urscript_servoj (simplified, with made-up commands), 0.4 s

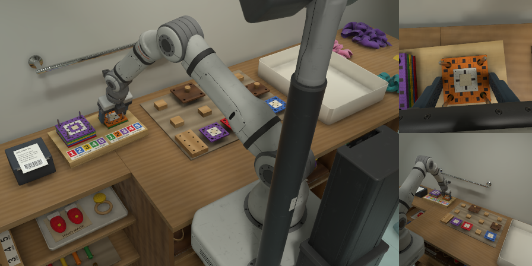R joints -14 55 82 -11 21 20, 760 155 51, 39 2 -92, 6 -100 0, 79. Torso joints 490. Base. Camera -419 578 994, 63 -43 -64, -55 -83 2
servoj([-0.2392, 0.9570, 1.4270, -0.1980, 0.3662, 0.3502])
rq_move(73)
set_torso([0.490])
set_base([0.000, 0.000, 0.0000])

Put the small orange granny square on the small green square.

servoj([-0.2381, 0.9574, 1.4276, -0.1884, 0.3643, 0.3321])
rq_move(47)
